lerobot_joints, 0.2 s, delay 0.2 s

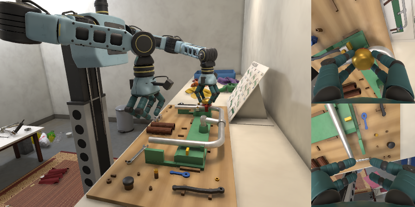R joints 81 85 -95 114 -96 78 -44, 395 -381 162, 0 0 -100, -28 -96 0, 25, tips 19 -21 109, 19 20 109, -19 20 109, -19 -21 109. L joints 75 15 -90 64 -101 80 23, 546 70 109, -1 0 -100, 89 -45 -1, 35, tips 18 26 130, 19 -26 130, -19 -26 131, -19 26 131. Torso joints 749. Base. Camera 596 -900 364, -30 92 -26, 95 30 -6
{"right_j1.pos": 81.4, "right_j2.pos": 84.7, "right_j3.pos": -94.8, "right_j4.pos": 114.3, "right_j5.pos": -96.3, "right_j6.pos": 78.1, "right_j7.pos": -43.6, "right_grip.pos": 22, "right_thumb_x.pos": 18.6, "right_thumb_y.pos": -20.9, "right_thumb_z.pos": 108.6, "right_index_x.pos": 18.6, "right_index_y.pos": 20.3, "right_index_z.pos": 108.6, "right_middle_x.pos": -18.6, "right_middle_y.pos": 20.3, "right_middle_z.pos": 109.3, "right_ring_x.pos": -18.6, "right_ring_y.pos": -20.7, "right_ring_z.pos": 109.3, "left_j1.pos": 74.9, "left_j2.pos": 15.4, "left_j3.pos": -90.2, "left_j4.pos": 64.2, "left_j5.pos": -101.0, "left_j6.pos": 80.1, "left_j7.pos": 23.0, "left_grip.pos": 31, "left_thumb_x.pos": 18.4, "left_thumb_y.pos": 25.6, "left_thumb_z.pos": 130.4, "left_index_x.pos": 18.6, "left_index_y.pos": -25.7, "left_index_z.pos": 130.4, "left_middle_x.pos": -18.6, "left_middle_y.pos": -25.6, "left_middle_z.pos": 130.7, "left_ring_x.pos": -18.6, "left_ring_y.pos": 25.6, "left_ring_z.pos": 130.6, "t1.pos": 748.7, "forward.pos": 0.0, "left.pos": 0.0, "turn_left.pos": 0.0}

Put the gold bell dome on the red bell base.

{"right_j1.pos": 81.4, "right_j2.pos": 84.6, "right_j3.pos": -94.8, "right_j4.pos": 114.2, "right_j5.pos": -96.3, "right_j6.pos": 78.1, "right_j7.pos": -43.7, "right_grip.pos": 22, "right_thumb_x.pos": 18.6, "right_thumb_y.pos": -20.9, "right_thumb_z.pos": 108.5, "right_index_x.pos": 18.6, "right_index_y.pos": 20.3, "right_index_z.pos": 108.5, "right_middle_x.pos": -18.6, "right_middle_y.pos": 21.0, "right_middle_z.pos": 109.3, "right_ring_x.pos": -18.6, "right_ring_y.pos": -20.7, "right_ring_z.pos": 109.2, "left_j1.pos": 76.2, "left_j2.pos": 15.3, "left_j3.pos": -92.7, "left_j4.pos": 64.3, "left_j5.pos": -99.3, "left_j6.pos": 78.6, "left_j7.pos": -35.7, "left_grip.pos": 18, "left_thumb_x.pos": 17.8, "left_thumb_y.pos": 16.5, "left_thumb_z.pos": 128.2, "left_index_x.pos": 20.6, "left_index_y.pos": -10.0, "left_index_z.pos": 126.4, "left_middle_x.pos": -16.6, "left_middle_y.pos": -11.0, "left_middle_z.pos": 126.6, "left_ring_x.pos": -16.6, "left_ring_y.pos": 11.6, "left_ring_z.pos": 126.6, "t1.pos": 748.6, "forward.pos": 0.1, "left.pos": -0.1, "turn_left.pos": 0.0}
